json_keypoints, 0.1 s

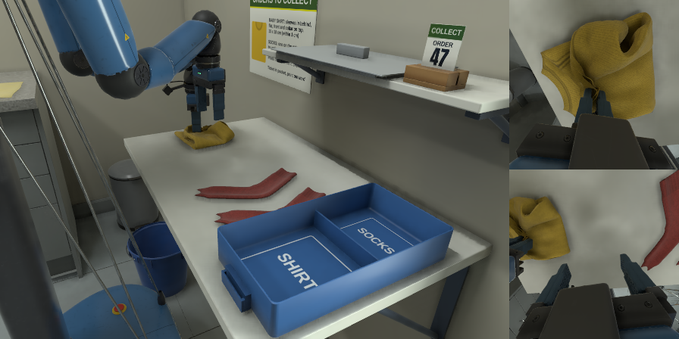R 417 50 967, 0 -1 -100, 12 -99 1, 89. L 437 236 857, -1 1 -100, -38 -93 -1, 12. Base. Camera 73 -860 1257, 43 79 -44, 88 -47 1
{"right": {"points": [417.4, 51.5, 1087.0, 410.7, 104.8, 966.5, 424.2, -3.8, 967.4]}, "left": {"points": [438.2, 234.8, 977.3, 431.3, 221.1, 857.2, 443.3, 250.6, 857.4]}, "base": [0.0, 0.0, 0.000]}

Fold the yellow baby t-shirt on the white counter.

{"right": {"points": [417.3, 51.5, 1087.0, 410.6, 104.9, 966.5, 424.2, -3.8, 967.4]}, "left": {"points": [438.9, 235.6, 977.6, 433.1, 224.9, 857.5, 442.8, 248.7, 857.6]}, "base": [-0.1, -0.1, 0.000]}
